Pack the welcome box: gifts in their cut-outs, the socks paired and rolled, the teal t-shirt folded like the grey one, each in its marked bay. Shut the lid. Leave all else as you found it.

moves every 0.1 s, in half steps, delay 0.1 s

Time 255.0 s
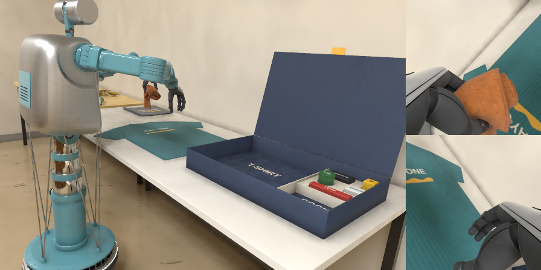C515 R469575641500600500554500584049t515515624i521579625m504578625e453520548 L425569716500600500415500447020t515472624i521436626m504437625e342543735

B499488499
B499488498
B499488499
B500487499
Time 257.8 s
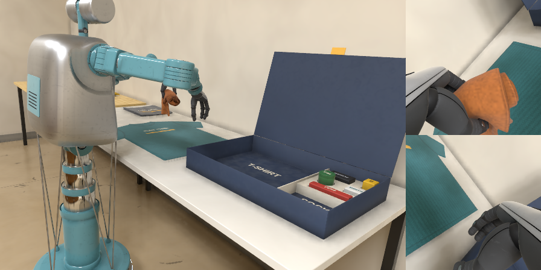C515 R498575600500600500557500582049t515515624i521579625m504578625e480520507 L457569676500600500414500450020t515472624i521436626m504437625e374543697

B498483498
B498483498
B499483499
B499483499
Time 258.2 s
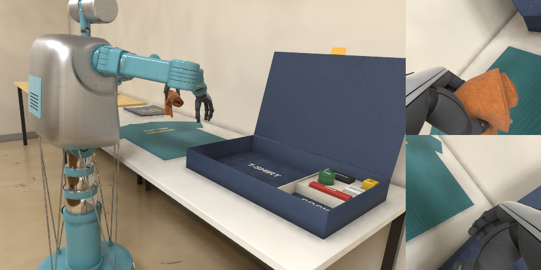C515 R503575593500600500557500582049t515515624i521579625m504578625e484520500 L462569669500600500413500450020t515472624i521436626m504437625e379543690

B499483499
B499483498
B499483498
B499483499
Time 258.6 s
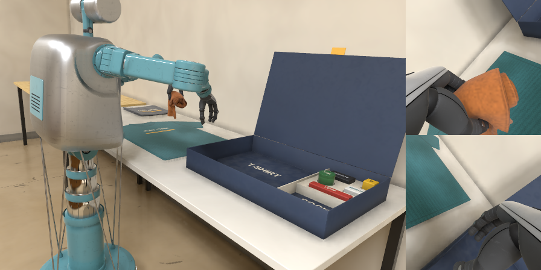C515 R508575586500600500557500582049t515515624i521579625m504578625e489520493 L467569663500600500413500450020t515472624i521436626m504437625e384543684

B499483499
B499483499
B499484498
B499484498
